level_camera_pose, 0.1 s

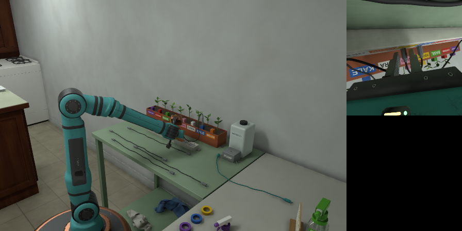R 39 767 1582, 21 50 84, -97 0 25, 23. Base. Camera 816, 0 37 93, 100 -1 0
R510692645521550584403500525023 B500500500

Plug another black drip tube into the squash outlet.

R509690643522549584403500525028
